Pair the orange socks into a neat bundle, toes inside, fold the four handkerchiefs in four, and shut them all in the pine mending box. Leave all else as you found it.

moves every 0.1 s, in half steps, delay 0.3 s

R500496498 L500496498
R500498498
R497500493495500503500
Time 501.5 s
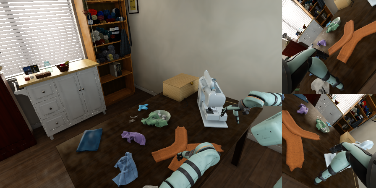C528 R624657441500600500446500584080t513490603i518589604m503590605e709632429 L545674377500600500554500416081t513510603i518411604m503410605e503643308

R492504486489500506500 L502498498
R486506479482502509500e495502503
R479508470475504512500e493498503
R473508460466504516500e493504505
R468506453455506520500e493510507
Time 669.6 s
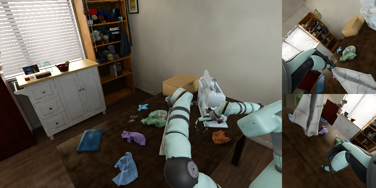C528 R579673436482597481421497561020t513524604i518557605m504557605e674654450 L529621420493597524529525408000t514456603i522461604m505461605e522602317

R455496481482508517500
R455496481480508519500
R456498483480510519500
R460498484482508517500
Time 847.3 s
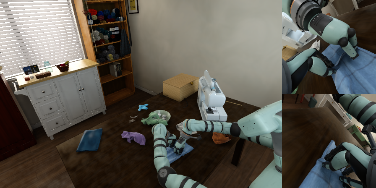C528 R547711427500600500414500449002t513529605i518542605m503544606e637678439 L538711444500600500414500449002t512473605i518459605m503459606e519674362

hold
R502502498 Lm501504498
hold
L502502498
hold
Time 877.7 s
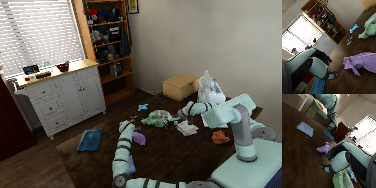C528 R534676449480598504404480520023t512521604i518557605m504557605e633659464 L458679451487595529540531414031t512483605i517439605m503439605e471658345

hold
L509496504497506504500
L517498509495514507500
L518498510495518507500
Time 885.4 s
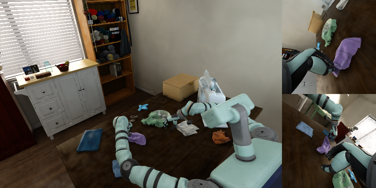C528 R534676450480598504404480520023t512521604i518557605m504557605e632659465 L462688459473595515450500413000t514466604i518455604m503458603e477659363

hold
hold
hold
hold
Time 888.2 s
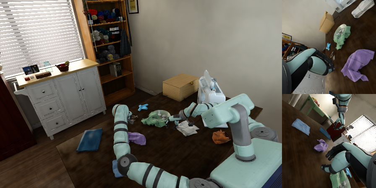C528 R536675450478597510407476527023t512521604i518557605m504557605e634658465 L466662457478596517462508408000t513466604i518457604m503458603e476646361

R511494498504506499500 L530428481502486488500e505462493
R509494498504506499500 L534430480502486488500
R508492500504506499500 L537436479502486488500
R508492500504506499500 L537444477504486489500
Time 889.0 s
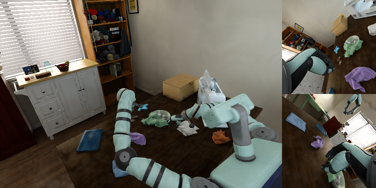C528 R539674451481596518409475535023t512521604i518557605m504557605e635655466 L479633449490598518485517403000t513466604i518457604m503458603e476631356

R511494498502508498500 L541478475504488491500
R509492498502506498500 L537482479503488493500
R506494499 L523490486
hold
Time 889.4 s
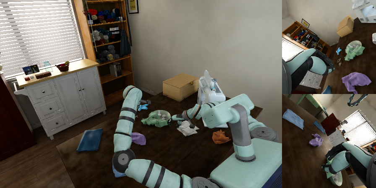C528 R541673451483596522411475539023t512521604i518557605m504557605e635653466 L488627444496598521498521402000t513466604i518457604m503458603e476628351

L502498498500500498500
hold
L498500498t499506501i500494502m500492503
L484516499498498500500t499511501i500488502m500487503
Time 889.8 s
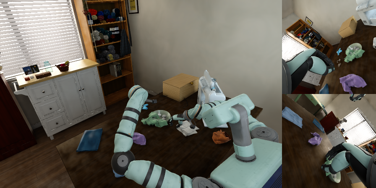C528 R543672451484596523412476541023t512521604i518557605m504557605e634652466 L492625441498597522504522403000t513466604i518457604m503458603e475626348

L467538500498494500500t499516501i500483501m500483502
L455552501498492500500t500513500m500487500
L449556502498490502500
L447562502498490502500m500497500
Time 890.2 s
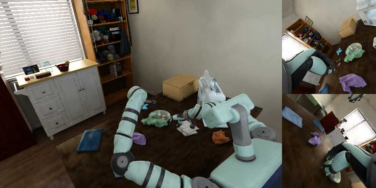C528 R543672451484596523412476541023t512521604i518557605m504557605e634652466 L491627441499598522505522403006t513470604i518451605m503451605e475627348

L444566503496490499500
L440570505496488499500
L438574504498488500500
L438574504496488499500
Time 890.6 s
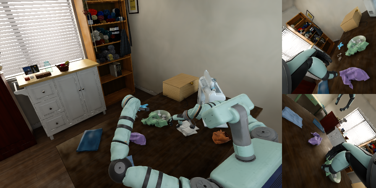C528 R542672451484596523412476541023t512521604i518557605m504557605e634652466 L479640442497598520512520403031t513482604i518439605m503439605e472634345

L438572506494488499500
L441572509494488501500
L443570509492488500500
L447564508492488498500
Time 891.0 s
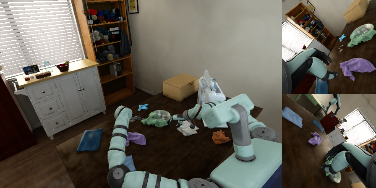C528 R542672451484596523412476541023t512521604i518557605m504557605e634652466 L465657443497599517521517404032t513483604i518439605m503438605e470641343

L452560507494490499500
L458552508494490499500e508518530
L464546507494492499500
L481524504498496502500
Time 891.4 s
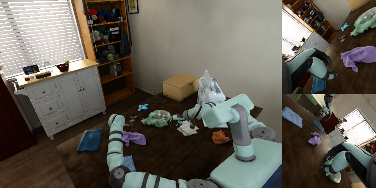C528 R542672451484596523412476541023t512521604i518557605m504557605e634652466 L452674445497599510530511405032t513483604i518439605m503438605e470648347

L498504500500498502500
hold
hold
hold
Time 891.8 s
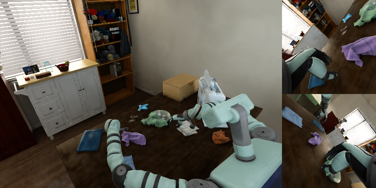C528 R542672451484596523412476541023t512521604i518557605m504557605e634652466 L444684447498600506535507406032t513483604i518439605m503438605e472651351

hold
L506496499500506502500t500504500i500496500m500496500
L510496500499512504500
L515496499499516504500
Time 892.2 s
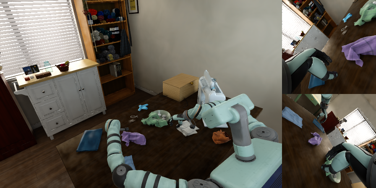C528 R542672451484596523412476541023t512521604i518557605m504557605e634652466 L444684447497600506535507407032t513483604i518439605m503438605e472651351

L515498499499518504500
L515498499499520504500
L516500501499520506500
L516502501499520506500
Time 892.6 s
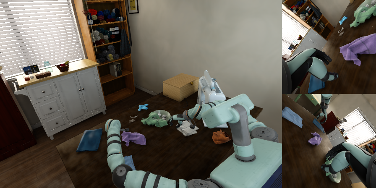C528 R542672451484596523412476541023t512521604i518557605m504557605e634652466 L446684447496600506526507404039t513486604i518435605m503435605e471652351

L516502501499520506500
L516504501499522506500
L516504501499524506500
L516506501499524506500
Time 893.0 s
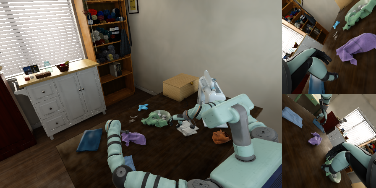C528 R542672451484596523412476541023t512521604i518557605m504557605e634652466 L448685448492600506510507401039t513487604i518435605m503435605e471653351

L516508503497524506500
L516508503497524506500
L516508503499524506500
L516510503499526506500
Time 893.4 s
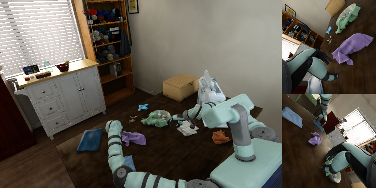C528 R542672451484596523412476541023t512521604i518557605m504557605e634652466 L451687448489599507492506401039t513487604i518435605m503435605e472655352

L515510505499526506500
L515510505498524508500
L515512505498524508500
L515512505499526506500
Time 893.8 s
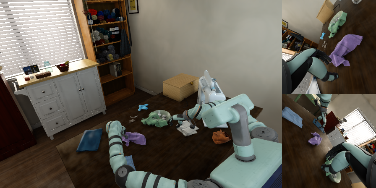C528 R542672451484596523412476541023t512521604i518557605m504557605e634652466 L454690450486599508472504404039t513487604i518435605m503435605e473657355

L515512505499524506500
L515512507499524504500
L515512507502524502500
L515514507502522502500
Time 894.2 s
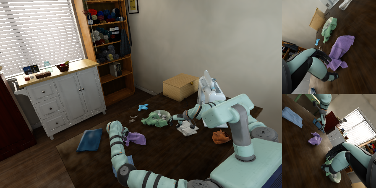C528 R542672451484596523412476541023t512521604i518557605m504557605e634652466 L457693451483598510454501411039t513487604i518435605m503435605e474659358

L515518507502522502500
L513518507502522502500
L509520506502520502500
L507522505502516502500
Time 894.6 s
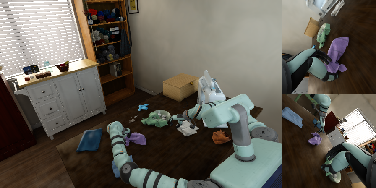C528 R543672451484596523412476541023t512521604i518557605m504557605e634652466 L460697453483597514439500421039t513487604i518435605m503435605e477662362

L504526503500514502500
L499534504500508502500
L497536506
L498522502
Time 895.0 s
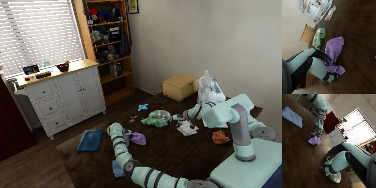C528 R543672451484596523412476541023t512521604i518557605m504557605e634652466 L461703455484597517428500431039t513487604i518435605m503435605e480664367

hold
hold
hold
hold
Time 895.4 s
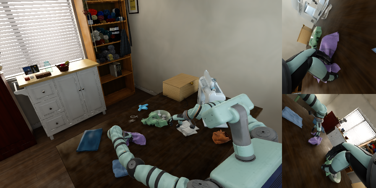C528 R542672451484596523412476541023t512521604i518557605m504557605e634652466 L460709457484597518426500432039t513487604i518435605m503435605e483667371

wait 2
L502498500
L499500504
hold
L502496498
hold
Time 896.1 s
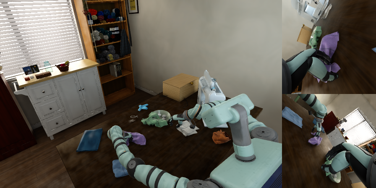C528 R543672451484596523412476541023t512521604i518557605m504557605e634652466 L460710457484597518426500432039t513487604i518435605m503435605e484666372

hold
hold
hold
L505496493
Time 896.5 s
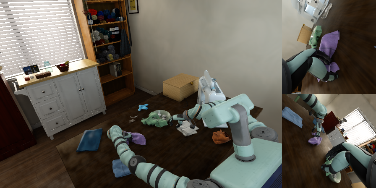C528 R543672451484596523412476541023t512521604i518557605m504557605e634652466 L459710458483597518426500432039t513487604i518435605m503435605e485666374

hold
hold
hold
hold
L505498495
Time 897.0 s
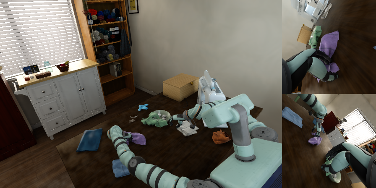C528 R543672451484596523412476541023t512521604i518557605m504557605e634652466 L459710457483597518426500432039t513487604i518435605m503435605e484666373

hold
L503498496
hold
hold
hold
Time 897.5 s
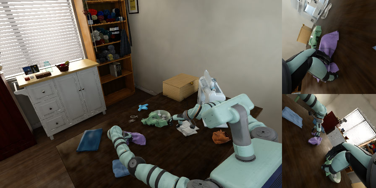C528 R543672451484596523412476541023t512521604i518557605m504557605e634652466 L459710457483597518426500432039t513487604i518435605m503435605e484666372

hold
hold
L505498497
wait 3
L503498494
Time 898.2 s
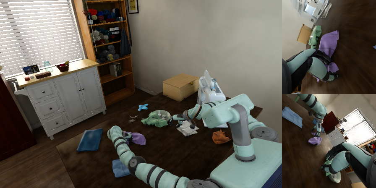C528 R543672451484596523412476541023t512521604i518557605m504557605e634652466 L459711457483597518426500432039t513487604i518435605m503435605e485666373

Li500499500
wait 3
Lt500495500i500505500m500505500
hold
Lt500495500m500505500
Lt500496500i500505500m500505500
L503498496t500496500i500505500m500505500
Lt500496500i500505500m500505500
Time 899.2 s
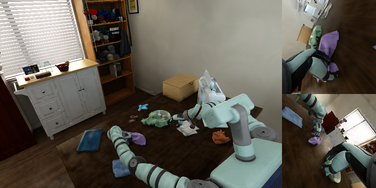C528 R543672451484596523412476541023t512521604i518557605m504557605e634652466 L459711457484597518426500432034t513484604i518437605m503438605e485666373

Lt500496500i500506500m500505500
Lt500496500i500506500m500505500
Lt500496500i500506500m500505500
Lt500496500i500507500m500505500
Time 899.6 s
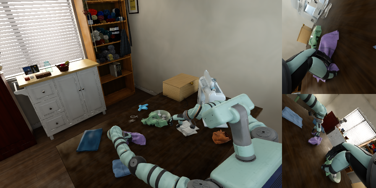C528 R543672451484596523412476541023t512521604i518557605m504557605e634652466 L459711457484597518426500432025t513480605i517440606m503444605e485666373

Lt500495500i500507500m500505500
Lt500495500i500508499m500505500
L503498494t500495500i500508499m500505500
Lt500495500i500508499m500505500
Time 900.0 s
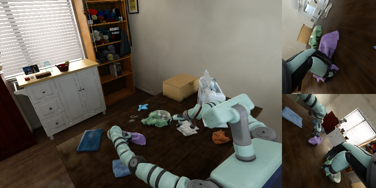C528 R543672451484596523412476541023t512521604i518557605m504557605e634652466 L459711457484597518426500432015t513475605i517445606m503450605e485666373

Lt500495500i500506500m500505500
Lt500495500i500506499m500506500
Lt500493499i500507498m500506499
Lt500492499
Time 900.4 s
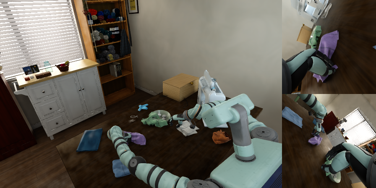C528 R543672451484596523412476541023t512521604i518557605m504557605e634652466 L459711457484597518426500432002t513470605i517454606m503456606e485666373

L503498496t500494498i500504499m501503499
Lt501489497i499506498m501504498
Li500505498
Lt500493497i500504498
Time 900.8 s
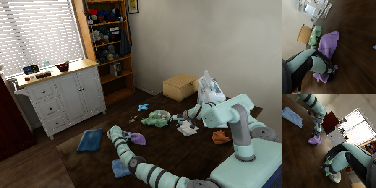C528 R543672451484596523412476541023t512521604i518557605m504557605e634652466 L459711457483597518426500432000t512469606i518457606m503460606e485666373

L505498497t500493498
hold
Lt501492498
Lt501491497i499504499m500504498
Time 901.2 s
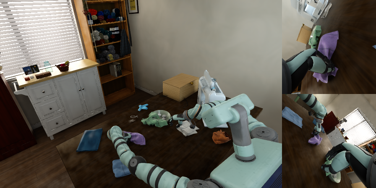C528 R543672451484596523412476541023t512521604i518557605m504557605e634652466 L459711457483597518426500432000t513466605i518459605m504460606e485666373

Lt501490497i499505499
Lt501489496i499506498m500505498
Lt501488495i499507497
Lt502486495m501506497
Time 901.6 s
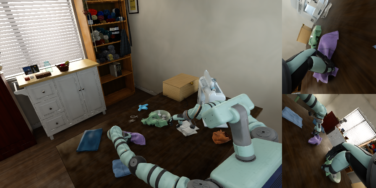C528 R543672451484596523412476541023t512521604i518557605m504557605e634652466 L459711457483597518426500432000t513466605i518459605m503460606e485666374

Li499507497
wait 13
L505482495500498500500
L505466493500494500500
L506454491502492500500t502489496i498506497m501505497
L505448493502494500500t501492497i499504498m501503498
